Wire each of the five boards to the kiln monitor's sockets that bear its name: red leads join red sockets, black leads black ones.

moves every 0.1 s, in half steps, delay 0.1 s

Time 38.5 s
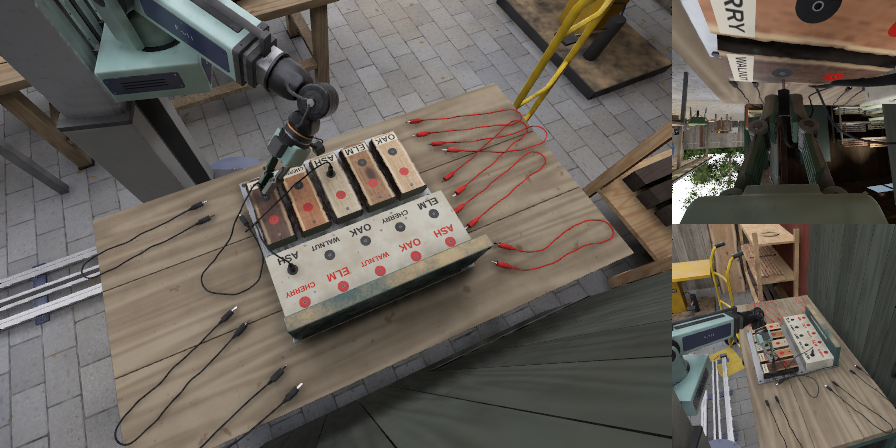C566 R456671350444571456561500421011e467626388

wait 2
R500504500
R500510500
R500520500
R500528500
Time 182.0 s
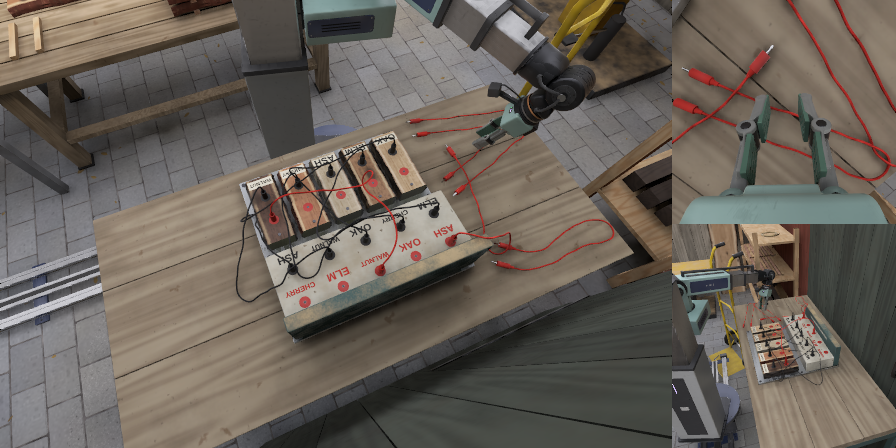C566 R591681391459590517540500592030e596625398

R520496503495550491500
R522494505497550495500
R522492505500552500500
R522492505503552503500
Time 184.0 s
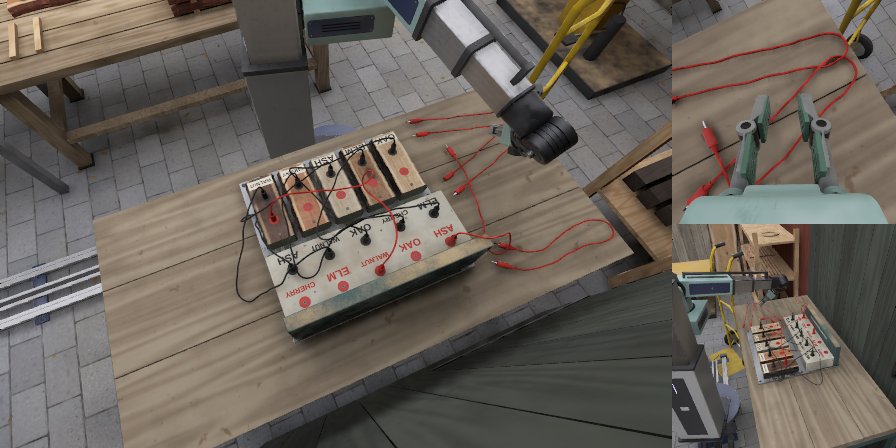C566 R603677394504571571600500494030e586632374

hold
B496499500
B485496500
B469492500
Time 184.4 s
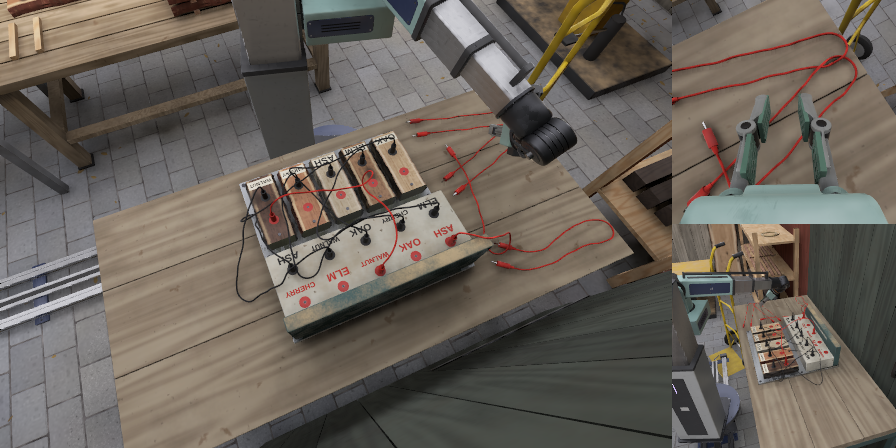C566 R602677394504571571600500494030e586632374

B456489500
B450486500
R498500499 B451486499
B459489499
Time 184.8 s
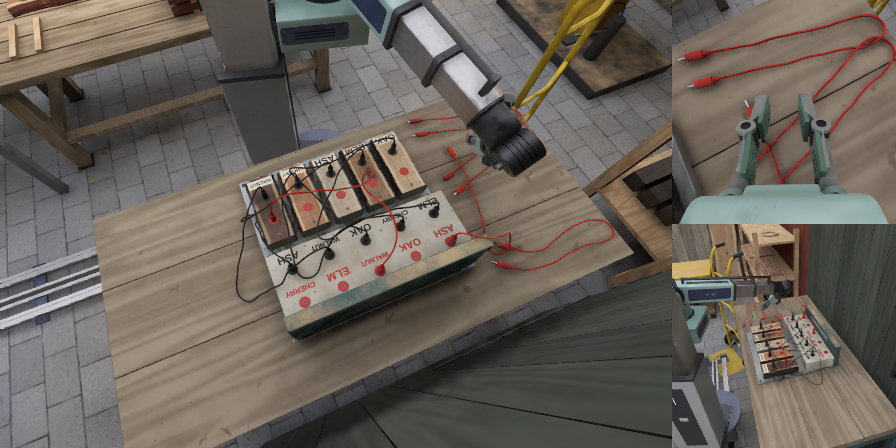C566 R584677386504571571600500494030e570632367

B472493500
hold
hold
hold
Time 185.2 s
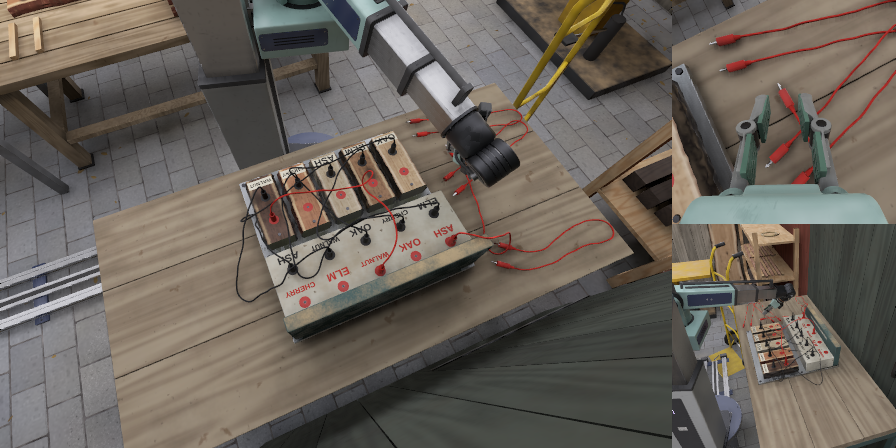C566 R574677382504570571600500494030e557632362

hold
hold
hold
R501522511500504500506
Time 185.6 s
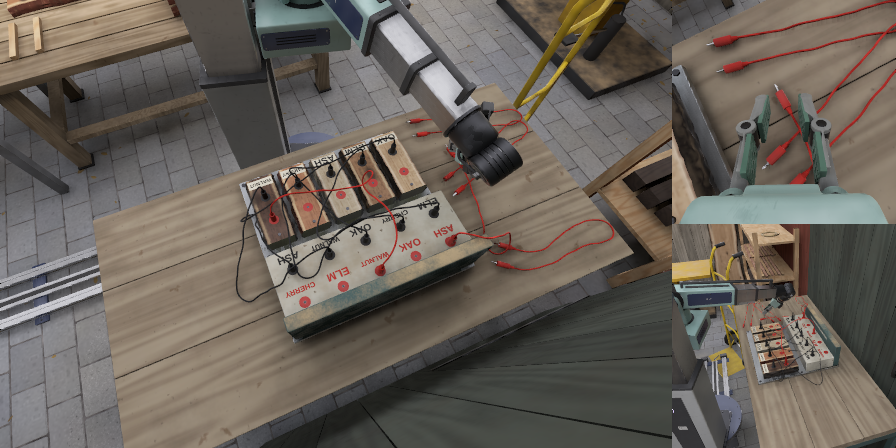C566 R575677382504571571600500494030e558632362

R502544522500508500500
R505564529500508500500
R504570527498508499500
R503560518
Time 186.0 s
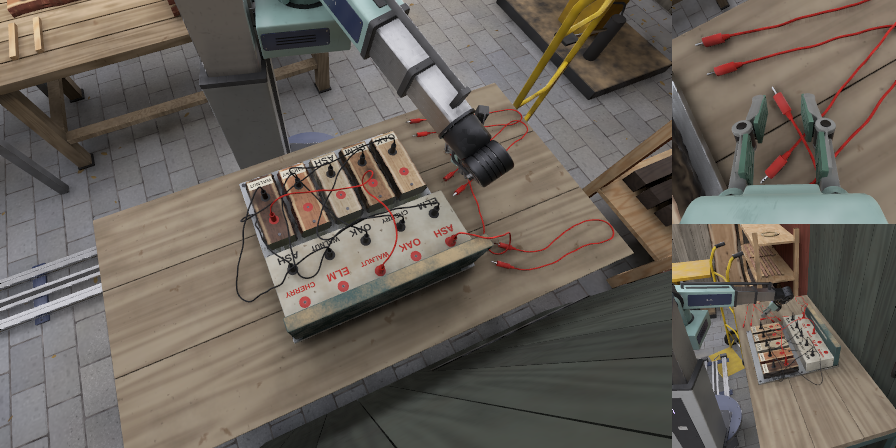C566 R575684386506570571600500491036e557637364

R501544511
R501524506
hold
hold
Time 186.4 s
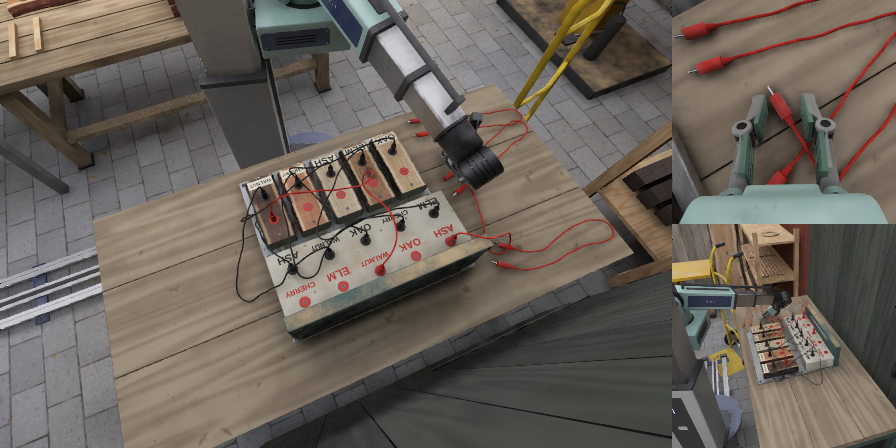C566 R575691387508571570599500489036e556643367

hold
hold
R500500500500500500464
hold
hold
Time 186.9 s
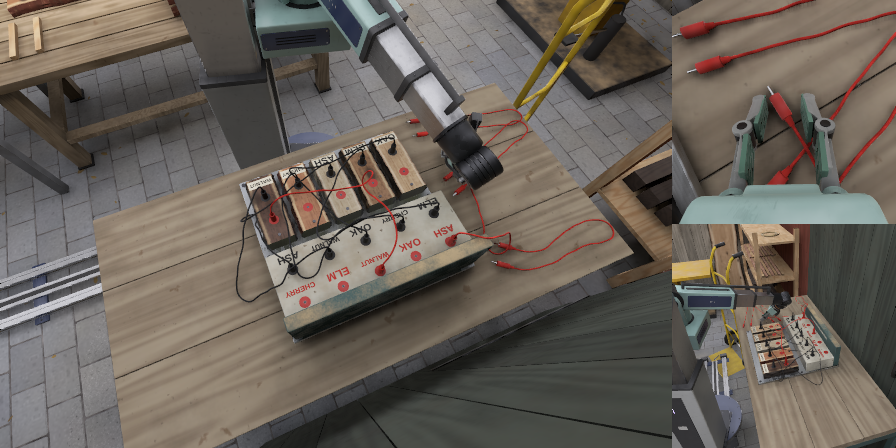C566 R575691388508571570599500489035e556644367

hold
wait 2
R500496500497496500500
R501488498493490502500
R500476497486480502500
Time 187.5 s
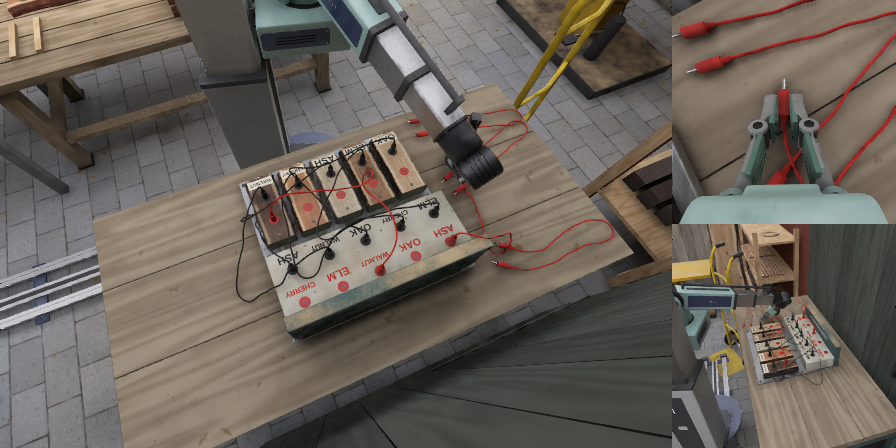C566 R575691388508571570599500489011e557644367

R498462493479472501500
R490450487473466499500
R484440482470462499500
R473434476470460499500
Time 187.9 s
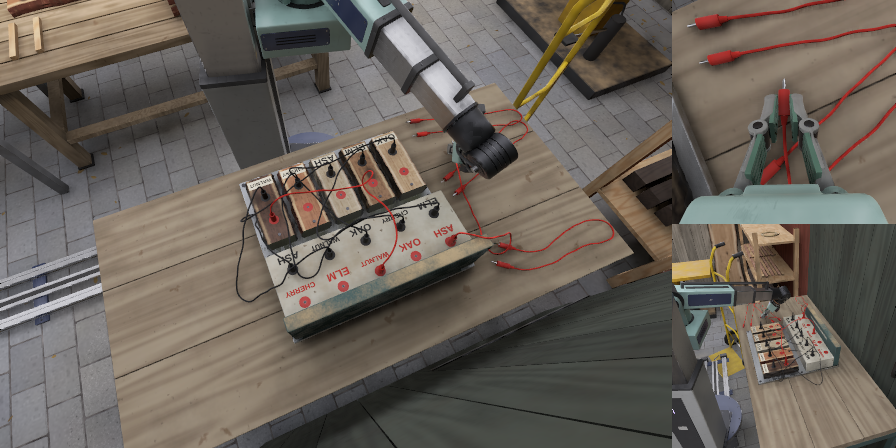C566 R575686387499578563600499502011e560636370

R466430472470460496500
R458428469471458495500
R454424465471458492500
R446420462472458490500
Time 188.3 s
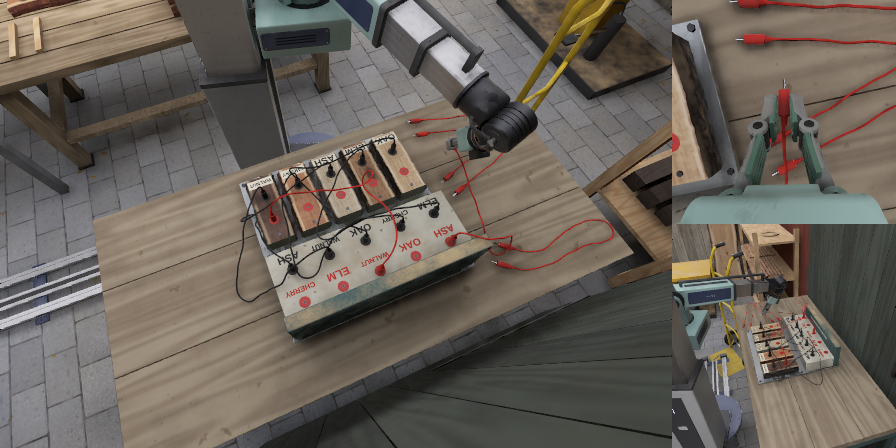C566 R570675382489587547597499524011e561622374

R440418460472460490500
R436416459473460489500
R433416459474460487500
R429418458476458486500
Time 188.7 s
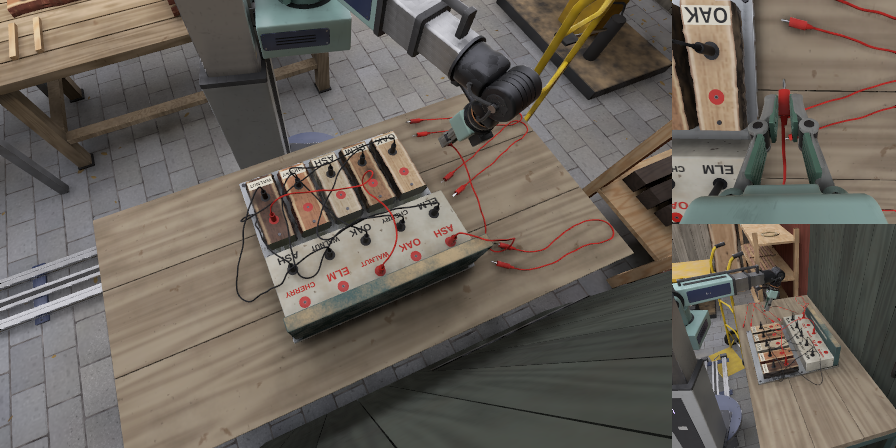C566 R561662376485594530589499546011e554608378

R426418458476458486500
R425422460477458484500
R422424460478458482500
R420428462479458481500
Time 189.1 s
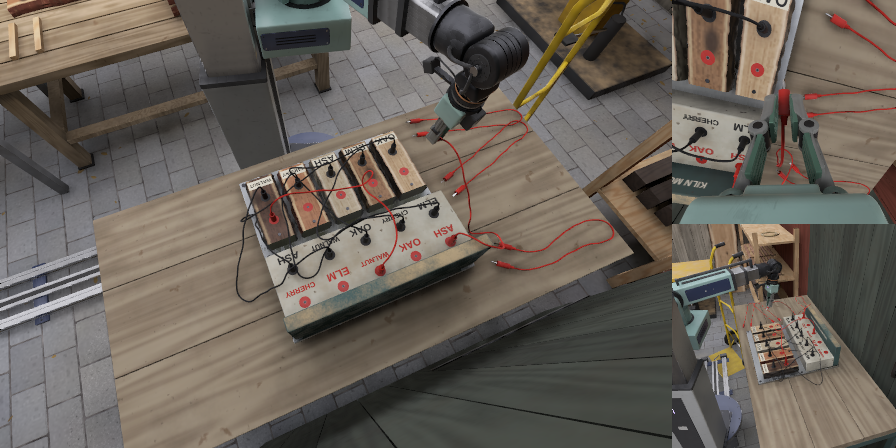C566 R550649369489598514576499565011e542595381

R419434463481458479500
R420440466481458479500
R420448466482458478500
R420456469483458476500
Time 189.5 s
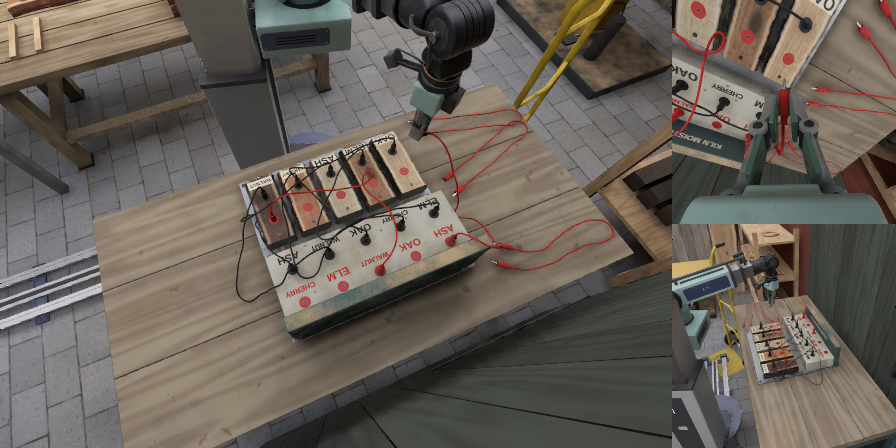C566 R537638363499600502558499581011e526585383

R421464470486458476500
R424472473487458474500
R426480474489458476500
R429490476490458474500
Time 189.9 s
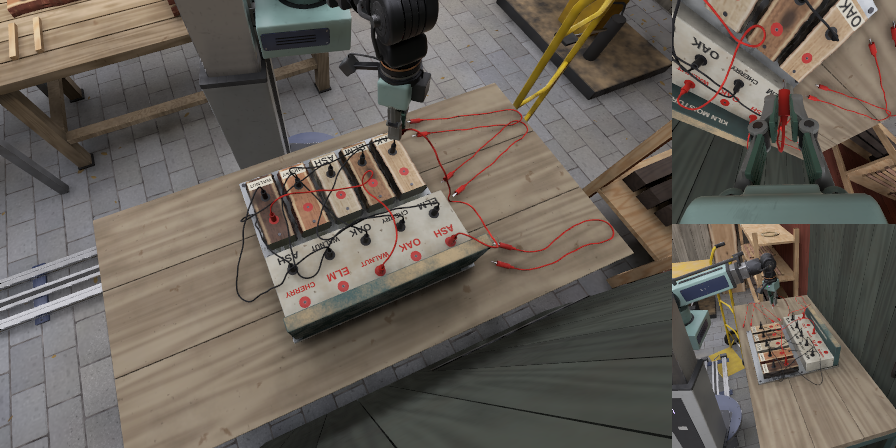C566 R526632358511599496541499591011e509581383

R431502480493458474500
R435512481493458474500
R439522484496458473500
R443530485497458475500
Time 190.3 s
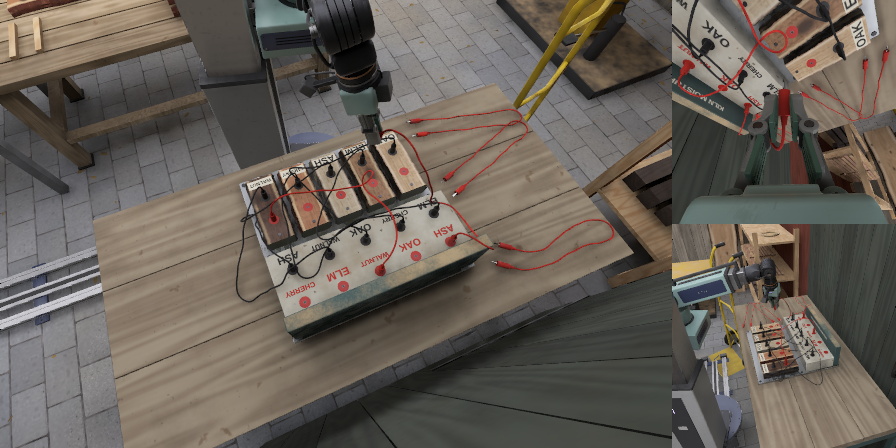C566 R515630354527596496518499598011e493582380

R447540486499458473500
R453550488500458474500
R458560489503458474500
R463568491504456475500
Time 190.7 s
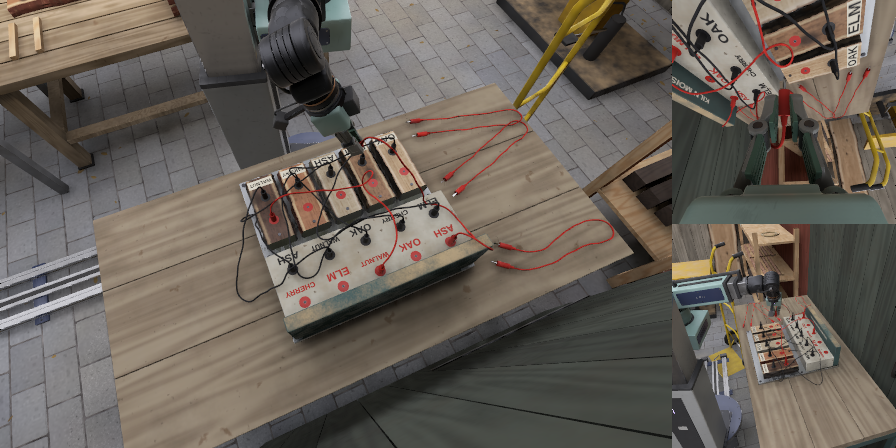C566 R505636351543590504492500600011e480589374

R469576491506456474500
R473584491507456475500
R479592491507456475500
R483600492509456476500
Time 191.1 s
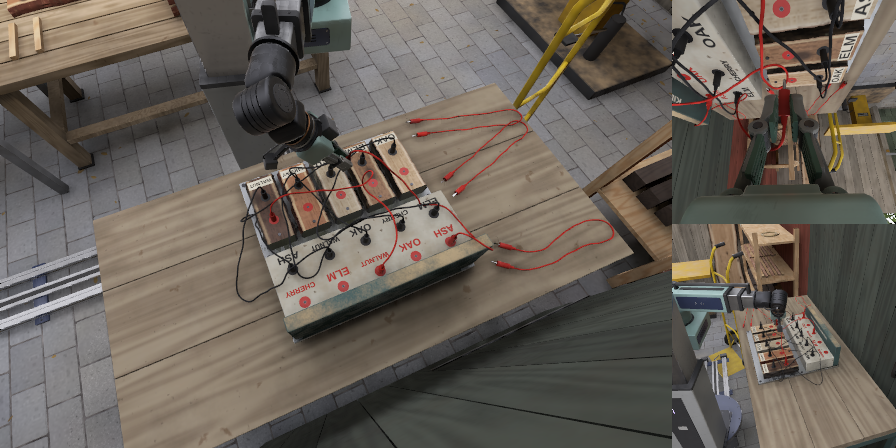C566 R499648350553583518468500595011e471602364

R488606493510456478500
R491598492511462480500
R494582495510470485500
R497556497508478491500
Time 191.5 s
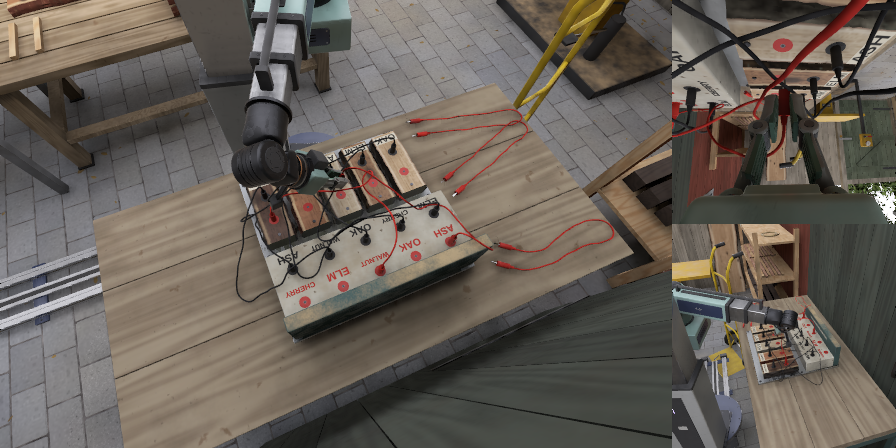C566 R497665348557574536446500584011e467619353

R498530499
hold
hold
hold
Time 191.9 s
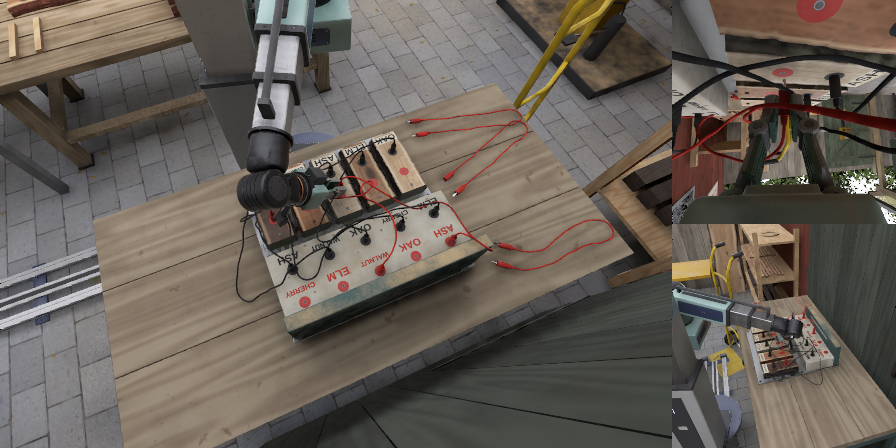C566 R497672348556570544438500579011e467627348

hold
hold
R501504498
R501508498
R501518498
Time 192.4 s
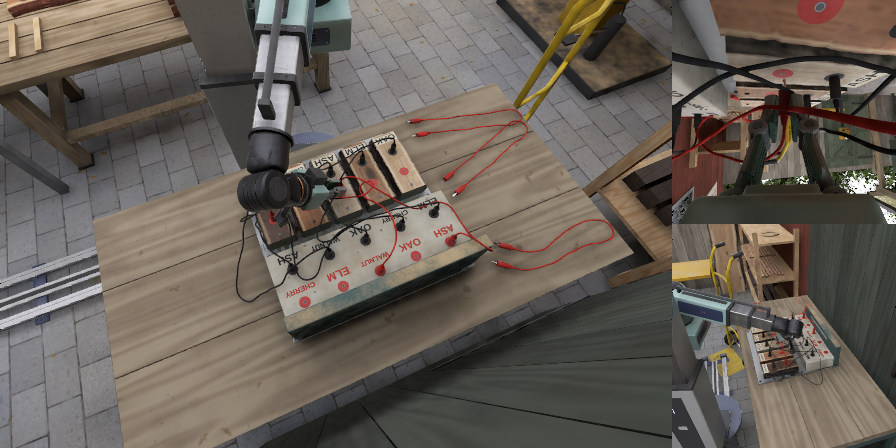C566 R497672348556571544438500579011e467627348

R500524500
R500522500
hold
hold
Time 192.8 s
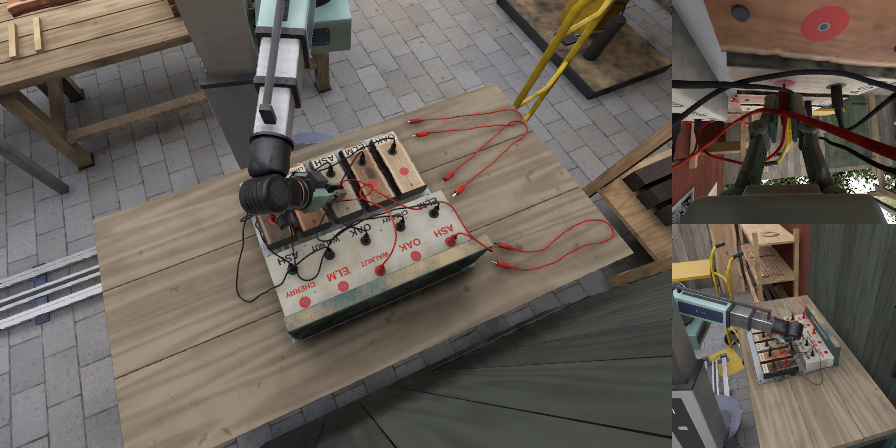C566 R497675348556570544438500579011e467630347

hold
hold
R500514500
R500524500
R500526500
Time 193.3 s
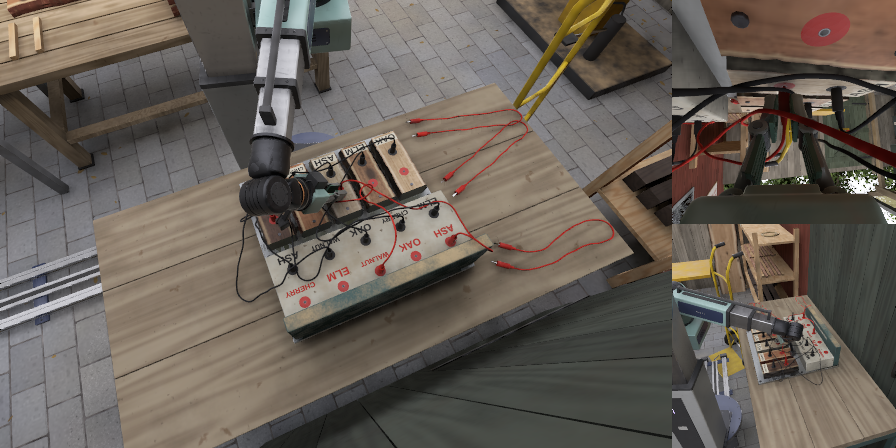C566 R497676348556570544438500579011e467630347

R500518500
R500506500
R500500500
R500498500
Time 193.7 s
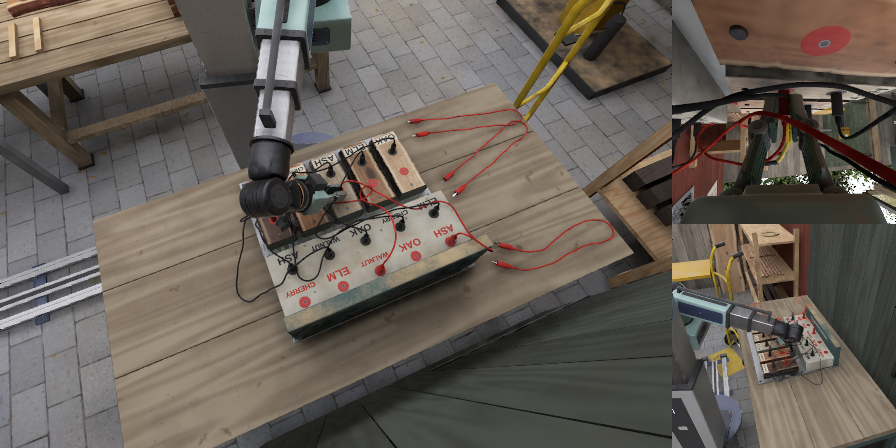C566 R497677348557570544438500579011e467632347

hold
hold
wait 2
R498498499500500500518
hold
